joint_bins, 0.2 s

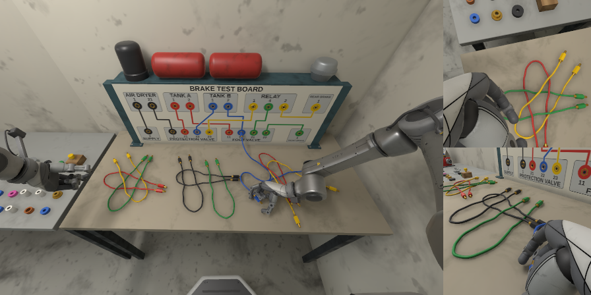R joints 75 54 -130 96 -116 -22 -123, 443 -149 17, -33 49 -81, 83 56 1, 36, tips 13 14 126, 16 86 127, 7 47 80, -11 44 71. L joints -14 73 14 110 -98 73 -61, 464 439 221, 43 -71 -56, 1 -62 79, 12, tips 16 -31 122, 18 -71 123, 7 -47 80, -11 -43 71. Torso joints 824. Base. Head -1 47. Camera 134 1 702, 68 -1 -73, -1 -100 0

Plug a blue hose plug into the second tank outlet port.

139 135 126 140 128 132 131 89 128 128 128 128 128 128 128 128 128 128 128 128 128 128 128 128 128 128 128 29 128 128 128 128 128 128 128 128 128 128 128 128 128 128 128 128 128 128
